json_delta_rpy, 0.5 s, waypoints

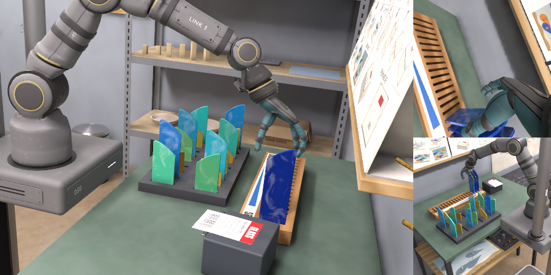R 582 97 168, 0 -26 -97, 95 29 -8, 74, tips 12 -4 105, 18 83 106, 3 83 105. Base. Camera 652 -805 498, -23 91 -34, 96 27 8

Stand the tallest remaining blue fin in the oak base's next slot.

{"arm": {"position": {"x": -79.8, "y": 19.6, "z": 11.5}, "rotation": {"roll": 5.0, "pitch": 0.2, "yaw": 32.4}, "thumb": {"thumb_x": 0.1, "thumb_y": 0.5, "thumb_z": 0.0}, "index": {"index_x": -0.1, "index_y": -0.3, "index_z": 0.0}, "middle": {"middle_x": 0.0, "middle_y": 0.3, "middle_z": -0.2}}, "base": {"forward": 0.1, "left": 0.0, "turn_left": 0.0}}
